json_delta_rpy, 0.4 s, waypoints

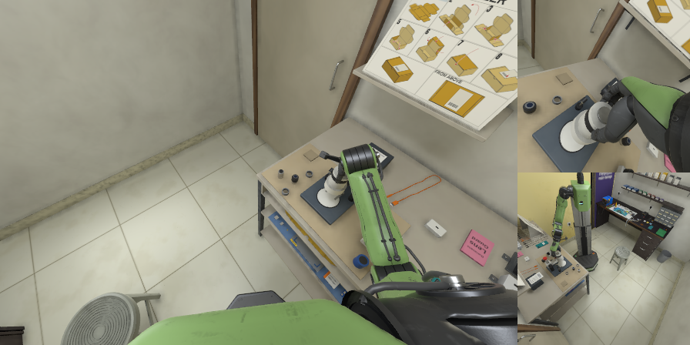R 506 -342 206, 0 -1 -100, 77 -63 1, 52, tips 16 12 124, 25 79 125, 6 79 126, -10 43 55. Base. Camera 123 -8 801, 57 -6 -82, -11 -99 0

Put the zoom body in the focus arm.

{"arm": {"position": {"x": -0.5, "y": 0.4, "z": -8.4}, "rotation": {"roll": 0.1, "pitch": 0.0, "yaw": 0.5}, "grip": 0.39, "thumb": {"thumb_x": 2.4, "thumb_y": 37.2, "thumb_z": -9.1}, "index": {"index_x": -1.8, "index_y": -17.8, "index_z": -3.1}, "middle": {"middle_x": 0.4, "middle_y": -19.3, "middle_z": -6.3}, "ring": {"ring_x": 0.0, "ring_y": -0.4, "ring_z": 0.7}}}
